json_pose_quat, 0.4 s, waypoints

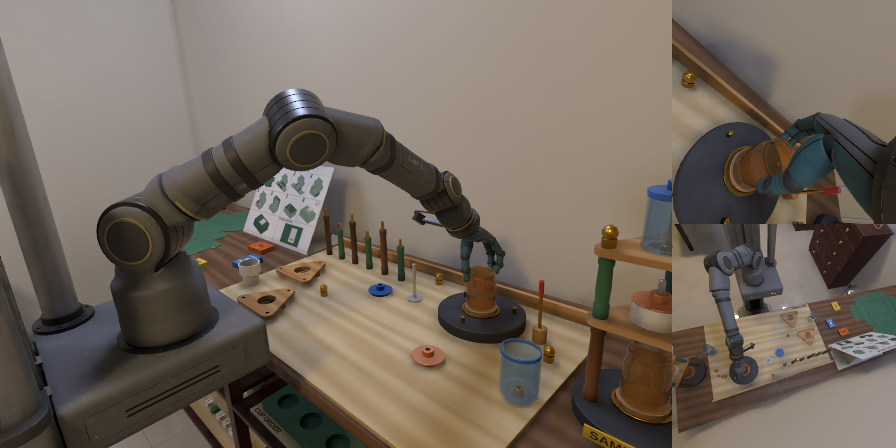R 621 -197 122, -1 -6 -100, 97 -23 1, 57, tips 13 5 105, 18 75 105, 3 74 105. Base. Camera -94 -618 492, 60 74 -30, 76 -65 -8
{"arm": {"position": [0.621, -0.197, 0.122], "rotation": [0.022, 0.783, 0.621, -0.023], "gripper": 0.057, "thumb": [0.013, 0.005, 0.105], "index": [0.018, 0.075, 0.105], "middle": [0.003, 0.074, 0.105]}, "base": [0.000, 0.000, 0.000]}

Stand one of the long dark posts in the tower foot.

{"arm": {"position": [0.629, -0.157, 0.153], "rotation": [0.021, 0.783, 0.621, -0.023], "gripper": 0.075, "thumb": [0.013, -0.005, 0.105], "index": [0.018, 0.083, 0.105], "middle": [0.003, 0.084, 0.105]}, "base": [0.000, 0.001, 0.001]}
